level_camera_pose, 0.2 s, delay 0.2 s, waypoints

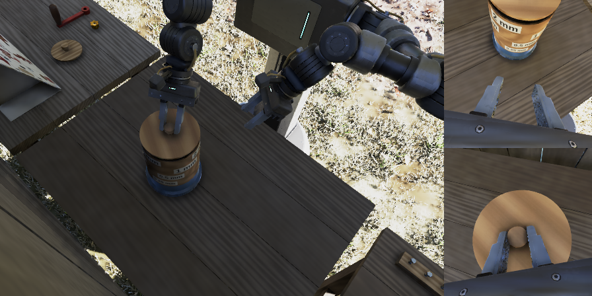R -78 705 483, -13 85 -51, -97 0 24, 27. L 119 704 524, -55 84 -6, -11 0 99, 44. Camera 1763, 6 85 52, 100 -7 0
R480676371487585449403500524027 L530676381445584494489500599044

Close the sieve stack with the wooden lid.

R480678371487585449403500524000 L530676381446584493488501599044
